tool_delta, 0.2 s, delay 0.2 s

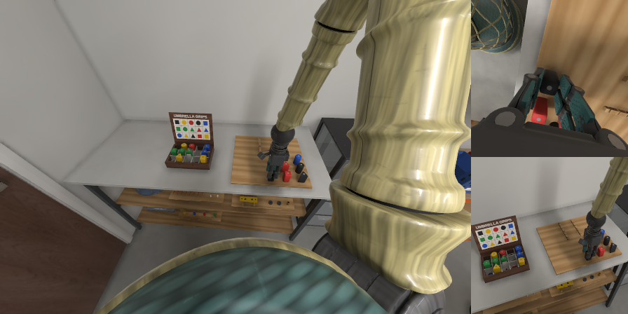R 176 589 474, 0 100 0, 7 0 100, 30. Base. Head -24 46. Camera 660, 0 72 70, 100 0 0

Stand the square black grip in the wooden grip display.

R506502468500500500471 B500500500
